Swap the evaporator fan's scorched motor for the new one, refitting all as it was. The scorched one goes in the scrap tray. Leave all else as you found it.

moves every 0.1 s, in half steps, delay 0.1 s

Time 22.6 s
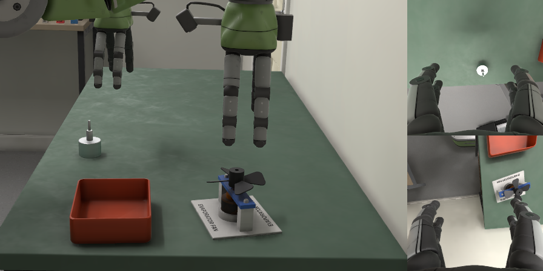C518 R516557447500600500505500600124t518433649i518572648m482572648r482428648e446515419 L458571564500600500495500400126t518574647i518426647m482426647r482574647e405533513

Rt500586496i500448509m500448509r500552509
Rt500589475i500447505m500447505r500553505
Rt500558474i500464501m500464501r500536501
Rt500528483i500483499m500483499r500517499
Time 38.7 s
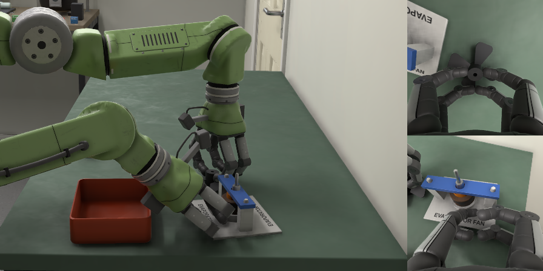C518 R511609478566568532544499410000t502499643i518511608m482511608r482489608e407568414 L511609523500600500441500581022t518519631i518481631m482492630r482508630e437544504

L502470499t500508500i500490500m500484501r500516500
L504446494500496500500t500505500i500494500
L506422484500484500500t500501501i500499500
L510422466501468502500t500498500i500502499
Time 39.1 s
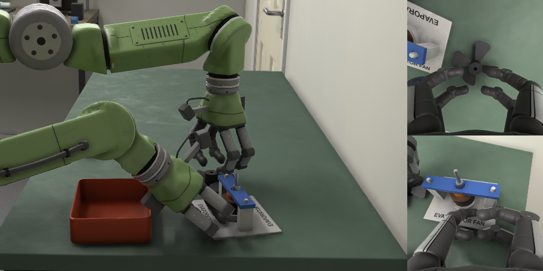C518 R511609478566568532544499410000t502499643i518511608m482511608r482489608e407568414 L512599522501600500437501578037t518526631i518473631m482477630r482523630e437541503

L515446448499448503500i500503500
Rt491488502 L517476434498434501500
L519494429500430500500e511500472
Re496502497 L519500429500430500500e514502469
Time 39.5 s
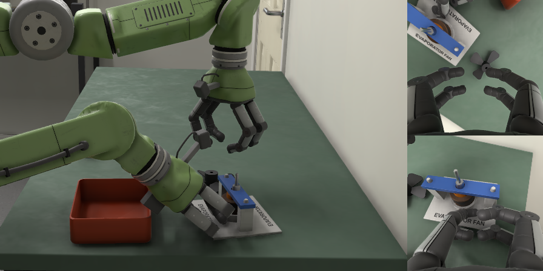C518 R511609478566568532544499410000t502499643i518511608m482511608r482489608e407568414 L514592512501600500413501550033t518524630i518475631m482476631r482524630e439539498

R485556487 L518502431498428501500
L516504432498430501500
Rt491487503 L517500434500432500500
Rt491488503 L514502442500442500500
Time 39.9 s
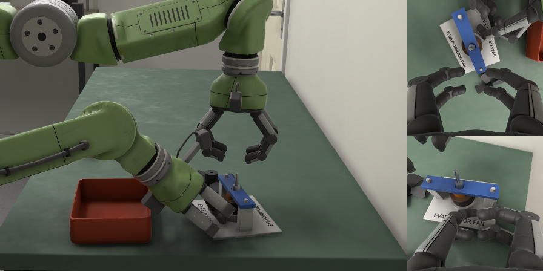C518 R511609478566568532544499410000t502499642i518511608m482511608r482489608e407567414 L518592498500600500400500502032t518524630i518475631m482476631r482524630e443540492

L511502457500456500500
Rt491486503 L508502474500472500500
hold
Rt491487503
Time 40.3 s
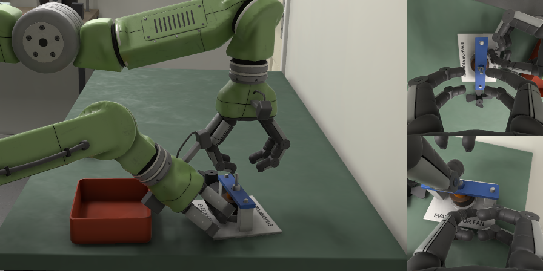C518 R511609478566568532544499410000t501498643i518511608m482511608r482489608e407567414 L520592490500600500403500474032t518524630i518475631m482476631r482524630e444541490

hold
L500500500
L496508497
L491522491
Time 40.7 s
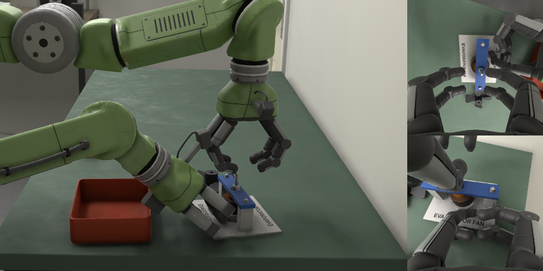C518 R511609478566568532544499410000t501498643i518511608m482511608r482489608e407567414 L520592490500600500403500474032t518524630i518475631m482476631r482524630e444541490

Rt492488503 L488536488
L489540490497500499500
L492540493
L496534497
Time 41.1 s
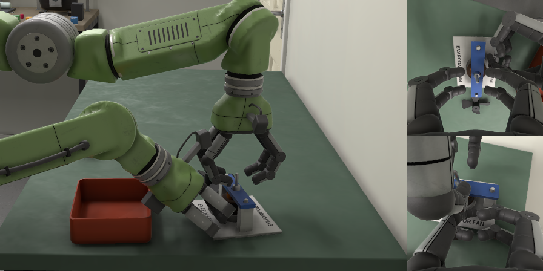C518 R511609478566568532544499410000t501498643i518511608m482511608r482489608e407567414 L517599488500600499403500474032t518524630i518475631m482476631r482524630e441546489

L499526498
hold
Rt492488504 Lt500501501
hold
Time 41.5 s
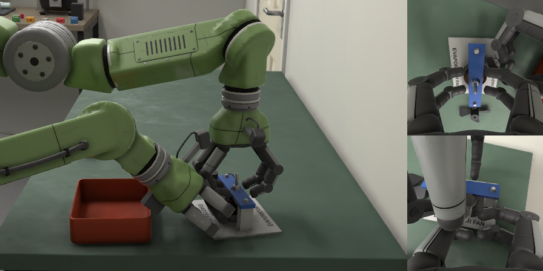C518 R511609478567567532544499410000t502499643i518511608m482511608r482489608e407567414 L517602488500600498403500474032t518523630i518475631m482476631r482524630e441548489

Lt500496501i500505500m500505500r500496501
Rt492488503
Lt500496500i500505500m500505500r500495500
Lt500497500i500505500m500505500r500495500
Rt492489503 Lt500503500i500505500m500501500r500495500
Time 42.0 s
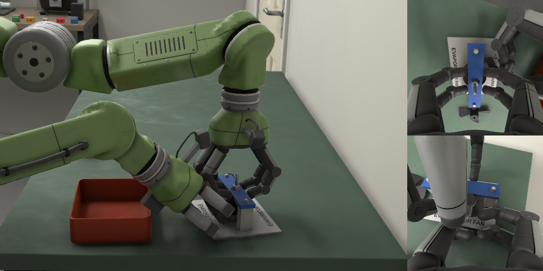C518 R511609478566568532544499410000t502499642i518511608m482511608r482489608e407567414 L517603488500600499403500474022t519519631i518481631m482481631r482519631e441548489

Lt500501499i500503499m500503499r500497499
Lt500494496i500511494m500512494r500488494
Lt500488493i500519488m500520488r500480488
L500502500t500486492i500522485m500522486r500477485
Lt500488493i500521487r500478486
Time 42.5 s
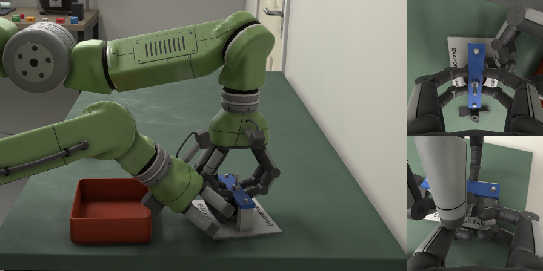C518 R511609478566568532544499410000t502499642i518511608m482511608r482489608e407567414 L517603488500600499403500474018t519518629i518483629m482483629r482518630e441548489

Lt500488494m500521488
Lr500479487
Lr500479488
L500496500
Rt491490503 L500492500
L500486500
L502482499
L502476499
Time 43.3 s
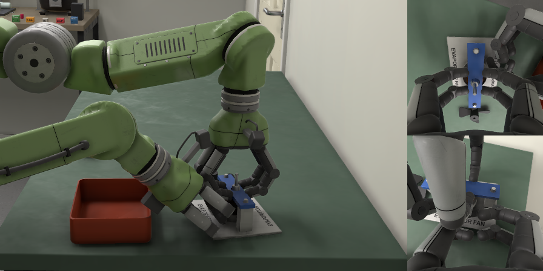C518 R511609479566568532544499410000t501500642i518511608m482511608r482489608e407567414 L517603488500600499403499474018t519517629i518483630m482483630r482517630e440548489

L503472501
L502482499
Rt492488503 Lt500492495i500517491m500517491r500483490
Lt500493496i500515493m500515492r500485492
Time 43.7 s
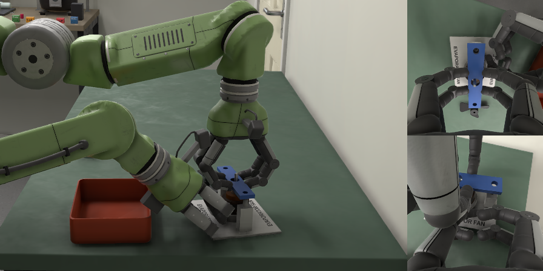C518 R511609478566568532544499410000t501500643i518511608m482511608r482489608e407567414 L517598488501600499403500474018t519518629i518483630m482483630r482518630e441546489

Rt493488504 L502502499
Rt493488504
L502496499499500503500
Rt493487504 L503490501496500506500
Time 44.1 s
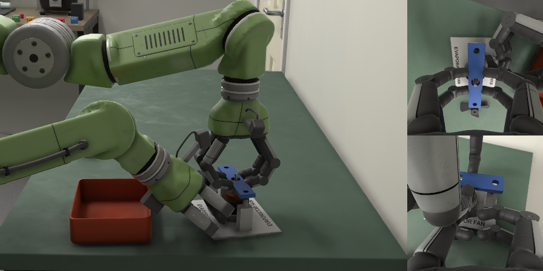C518 R511609478566568532544499410000t501500643i518511608m482511608r482489608e407567414 L517598488500600498403500474019t519518629i518483630m482483630r482518630e441546489

L504482503492500511500
L505478502490500511500
L505476502492500511500
L506476504495500507500
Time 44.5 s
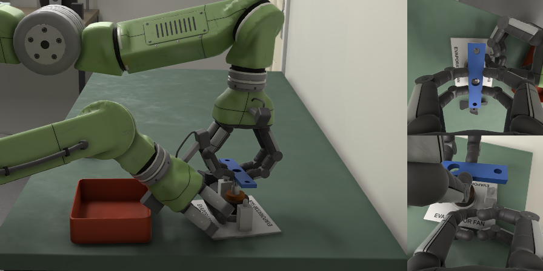C518 R511609478566568532544499410000t501499643i518511608m482511608r482489608e407567414 L517594488493599493404491475019t519518629i518483630m482483630r482518630e446540491

Rt493487504 L503480512
L497490526
R488556488 L486496544502500499500
R488554488t493487504e499508498 L471500565503500496500e466510527
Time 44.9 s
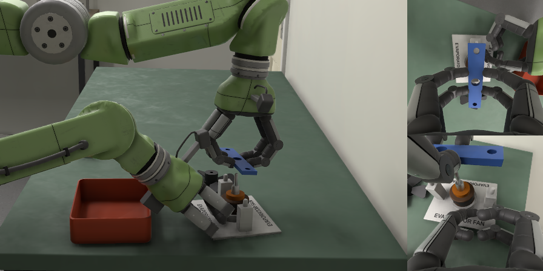C518 R511609478566568532544499410000t501499643i518511608m482511608r482489608e407567414 L516591493492599492404490475019t519518629i518483630m482483630r482518630e445538494

R489550487e498514496 L456504579503500496500e450516530
R490546489t493487504 L442506583505500496500t499491495i500515492m500516491r500483490
R490544489t493487504 L433508578505500496500t499490495i500517491m500518490r500481489
R490540489 L426508573505500497500t500488494i500519489m500520488r500479487
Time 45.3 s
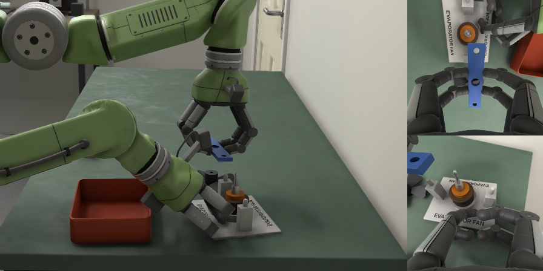C518 R511609478566568532544499410000t501498644i518511608m482511608r482489608e407568414 L505592510496600494403495474019t518518629i518483630m482483630r482518630e433543499

R493538490 L421512567505500497500i500520488m500521487r500478487
R494536492t495489502 L417514564505500497500
R494534492t495490502 L420524560505500497500t500488493
R495530494 L430542553504500498500
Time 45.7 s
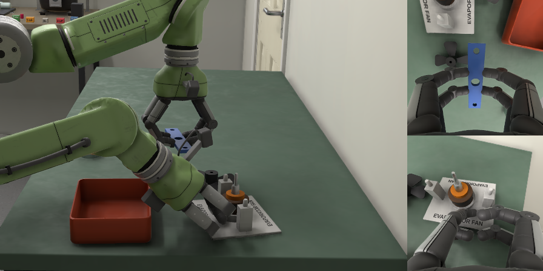C518 R511609477565569532544500410000t501496644i518511608m482511608r482489608e408568414 L488594524500600498403499474018t519518629i518483629m482483629r482518630e417549502

R495526494t495491502 L447562538504500498500
R496524495t495490502 L472580520t499489494i500519490m500519489r500480488e470536497
R496520495t495491502e500500500 L491580504t499493496i500514493m500514492r500485492e485532496
R497516495 L499564498t500492496i500515493m500516492r500483492
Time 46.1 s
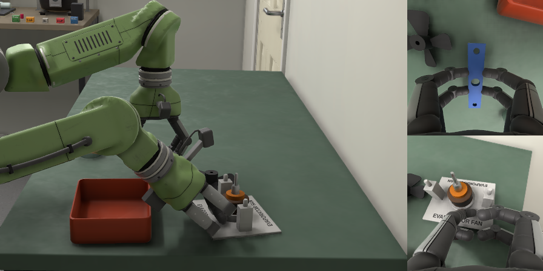C518 R511608477565570531544500410000t500495645i518511608m482511608r482489608e408567414 L481609529500600499403500474018t518518629i518483630m482483629r482518630e410557501

R498514496t496492502 L501538497t500490495i500517491m500518490r500481490
R498510496 L500516500t500492496i500514493m500515492r500485492
Lt500491496i500515493m500516492r500484492
R497510499t496494501 Lt501490495i500517491m500518490r500482490
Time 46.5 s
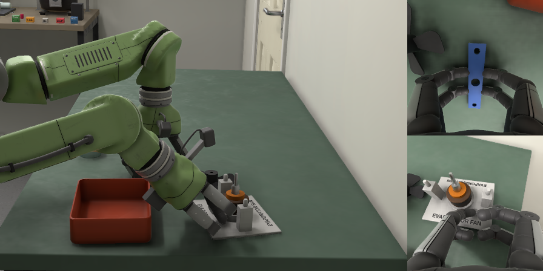C518 R512608477564570531544500410002t500494646i518511608m482511608r482489608e408567414 L481613529501600499403500474019t518518629i518483630m482483629r482518629e410559501

Lt501488494i500519489m500520488r500480489
Lt500488493i500520488m500521487r500479488
Rt497495501 Lm500521488
Rt497496501 Lt500493496i500512494m500512494r500487494
L497502499t501499500i500502500m500502500r500498500
